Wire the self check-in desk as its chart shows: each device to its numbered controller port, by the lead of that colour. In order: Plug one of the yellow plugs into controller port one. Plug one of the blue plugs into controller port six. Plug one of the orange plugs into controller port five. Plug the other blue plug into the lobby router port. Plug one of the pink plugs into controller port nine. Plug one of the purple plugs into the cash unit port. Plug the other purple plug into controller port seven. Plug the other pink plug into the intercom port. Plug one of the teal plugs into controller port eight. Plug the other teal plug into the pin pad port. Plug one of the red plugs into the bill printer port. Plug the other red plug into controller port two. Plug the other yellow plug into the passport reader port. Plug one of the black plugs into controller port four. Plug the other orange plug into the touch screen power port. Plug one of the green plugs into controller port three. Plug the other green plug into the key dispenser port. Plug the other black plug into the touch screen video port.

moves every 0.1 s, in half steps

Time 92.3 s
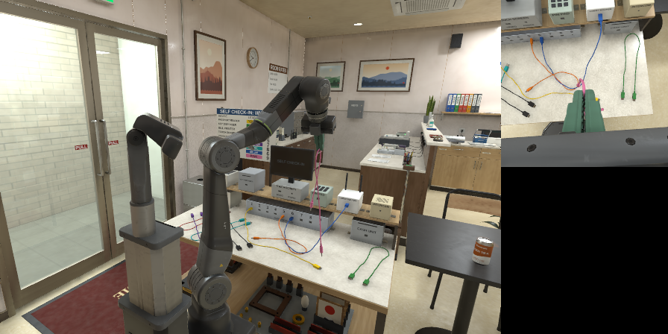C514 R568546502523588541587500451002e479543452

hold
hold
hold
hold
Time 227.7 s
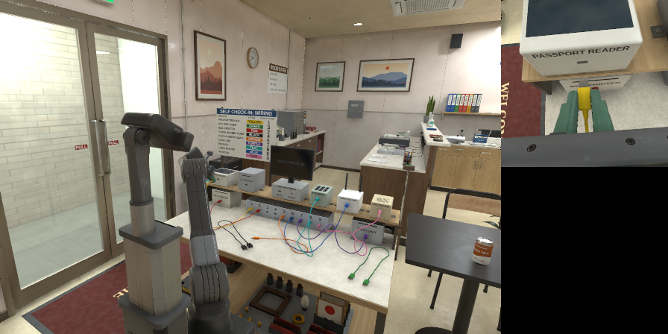C514 R448622642532577556587500450014e446575519

R507496508
R512496516
R517498520
R514498520
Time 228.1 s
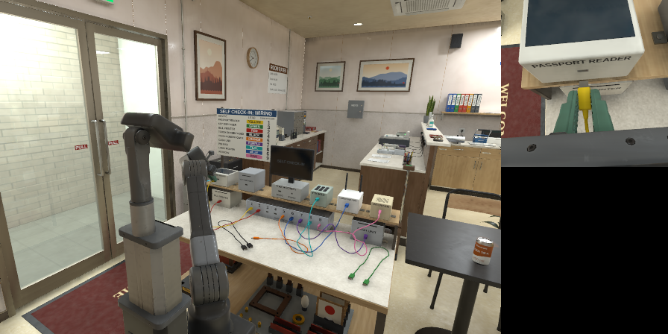C514 R450622645532577556587500450014e446578522

R512496516
R511498515
R512500516
R513504518
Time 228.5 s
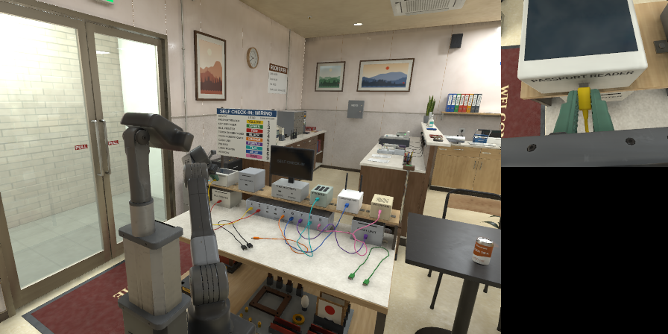C514 R452622649532577555587500450014e447582526

R512504516
hold
hold
hold
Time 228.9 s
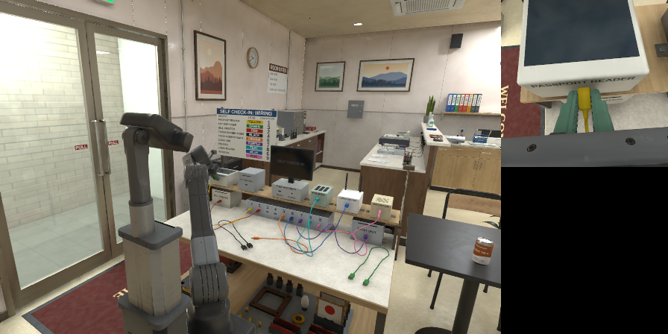C514 R452622650532577555587500450014e447583527

R503502501
R499498494
hold
hold
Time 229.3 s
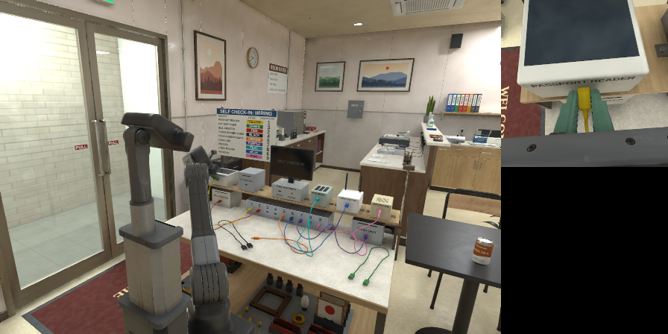C514 R452622650532577556587500451014e447582526

hold
R501498495500500500516
hold
hold
hold
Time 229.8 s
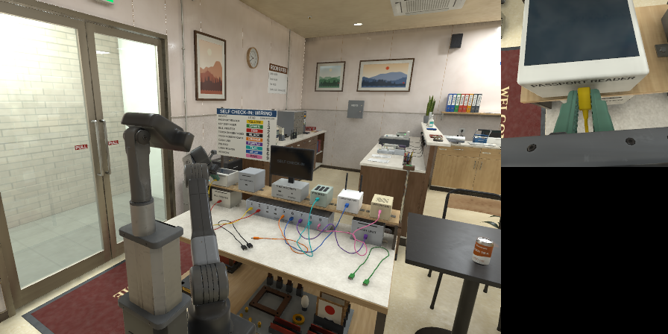C514 R452622650532576556587500451021e447581526

hold
hold
R493490483
R481476460500502500500
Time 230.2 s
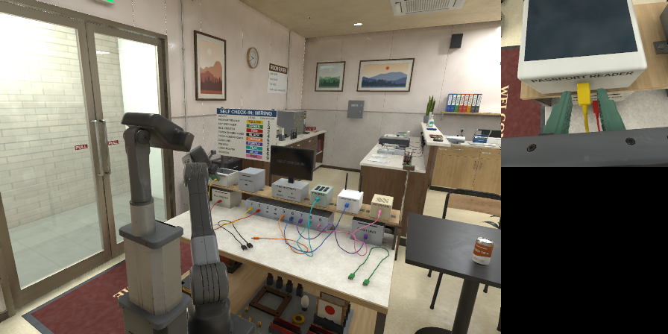C514 R451621647532577556587500451030e447580525

R477462433500506500500
R484462414500516500500
R501472411500526500500
R519486417500532500500
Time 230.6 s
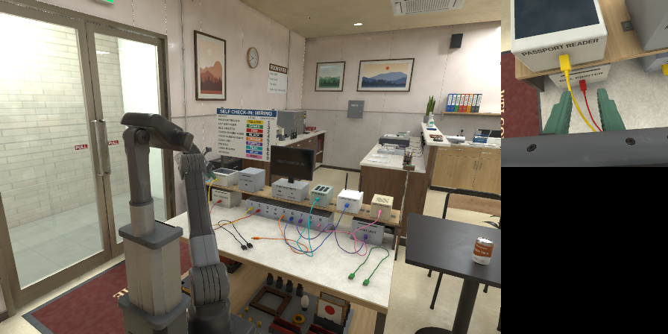C514 R449614630539576551579500439030e446569512

R531496422500536500500
R534500424500538500500
R534502427500540500500
R535504429498540501500
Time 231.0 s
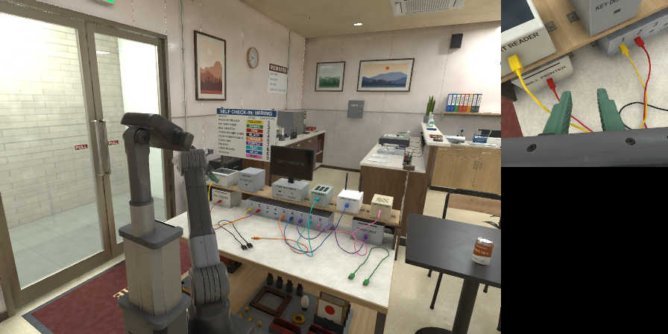C514 R456615614552576538559501419030e448562504

R537506429498538501500
R537506429499538498500
R536510428499540498500
R536512430500540500500
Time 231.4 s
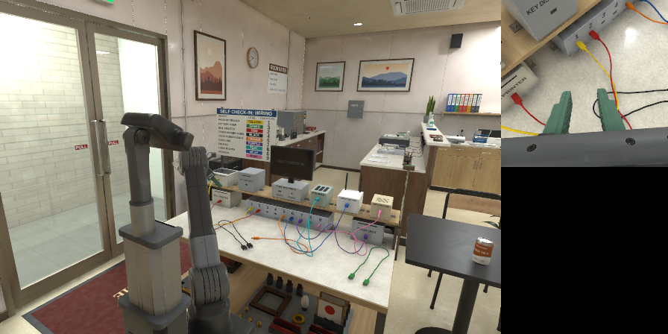C514 R464617599561576522534500406030e450559499

R537514432500538500500
R535514433498538501500
R534516431498538501500
R535520433500538500500
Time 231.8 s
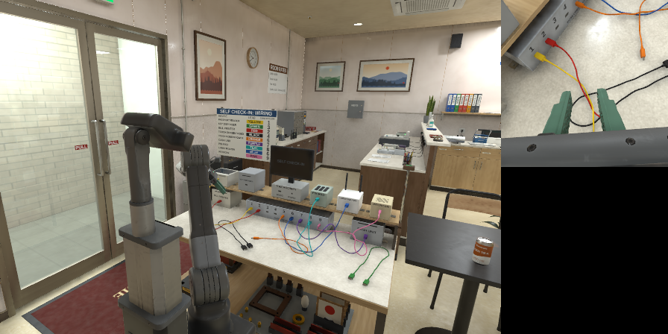C514 R471621585564577504506500400030e452557496

R536520435500538500500
R536522435500538500500
R534524436499538498500
R535526438498538501500
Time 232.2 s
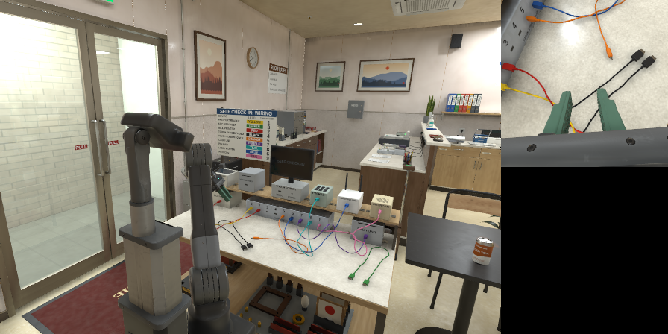C514 R479626572563576486478500403030e455555494

R536528439498538501500
R536530439500538500500
R534534440500538500500
R534534440500538500500
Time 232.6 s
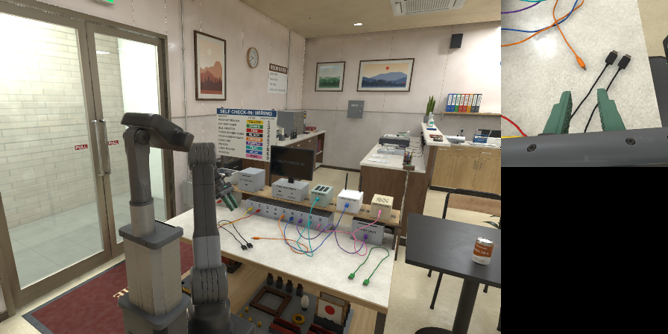C514 R487633559556577469451500413030e459554493

R536536442500538500500
R537538444500538500500
R535540445500538500500
R536542446500538500500
